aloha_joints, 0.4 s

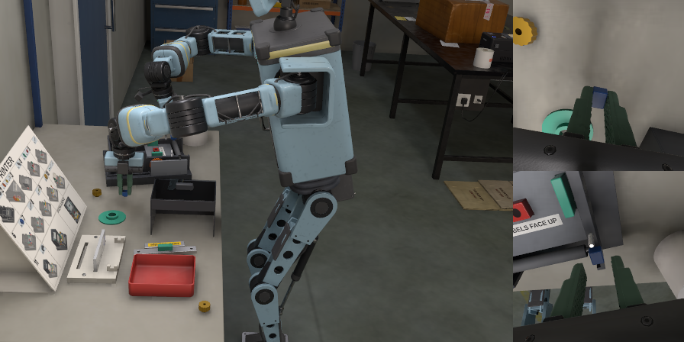R joints 97 35 -95 104 94 -90 57, 401 -155 127, -23 -5 -97, 20 -98 1, 30. L joints 100 29 -111 82 90 -66 -35, 522 179 47, 0 0 -100, -100 -1 0, 15. Torso joints 489. Base. Camera 283 1873 959, -9 -89 -44, -100 6 7
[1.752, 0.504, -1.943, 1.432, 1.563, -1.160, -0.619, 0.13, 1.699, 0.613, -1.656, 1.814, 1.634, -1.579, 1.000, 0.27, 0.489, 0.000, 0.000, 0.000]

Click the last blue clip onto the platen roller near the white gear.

[1.838, 0.459, -1.913, 1.665, 1.553, -1.241, -0.805, 0.00, 1.795, 0.692, -1.588, 1.714, 1.606, -1.593, 0.991, 0.27, 0.489, 0.000, 0.000, 0.000]
